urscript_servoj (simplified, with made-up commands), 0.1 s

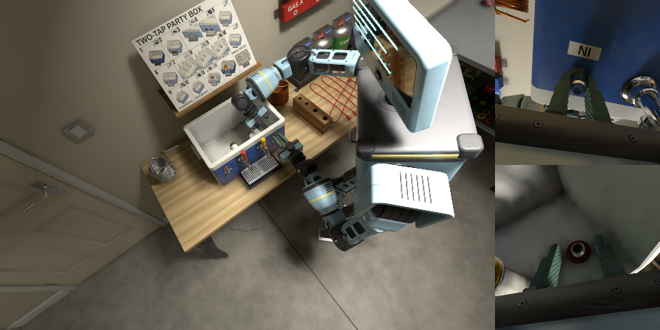R joints 94 23 -95 67 116 -102 -84, 445 -140 164, -61 9 -79, -63 -66 41, 46. L joints 19 10 -51 111 -18 -20 28, 404 -102 161, 71 -71 -2, 71 71 0, 20. Torso joints 495. Base. Camera 268 507 1079, 24 -42 -87, -96 -21 -16
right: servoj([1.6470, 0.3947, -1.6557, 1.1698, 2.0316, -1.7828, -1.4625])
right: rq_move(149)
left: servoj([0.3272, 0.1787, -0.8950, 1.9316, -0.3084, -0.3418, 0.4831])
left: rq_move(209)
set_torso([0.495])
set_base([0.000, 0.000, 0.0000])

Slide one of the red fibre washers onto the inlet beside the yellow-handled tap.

left: servoj([0.3312, 0.1815, -0.8990, 1.9346, -0.3040, -0.3530, 0.4820])
left: rq_move(167)
set_base([0.000, 0.000, 0.0001])
